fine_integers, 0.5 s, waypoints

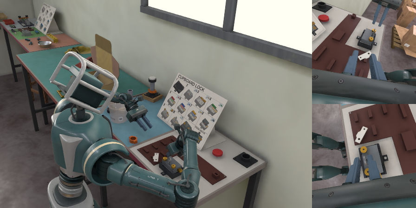R 412 -123 121, -4 59 -81, 100 6 0, 18. L 402 92 155, 21 -84 -50, -97 -25 1, 27. Base. Camera -264 -1075 1024, 46 75 -48, 86 -51 2
41207,-12299,12064,-17978,-19109,-5812,1782,40192,9211,15461,18090,-13986,10420,2746,0,0,0

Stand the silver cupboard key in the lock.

42200,-21251,17499,-17494,-17274,-7595,5782,40180,9200,15463,18093,-13988,10419,2746,-17,-1,0
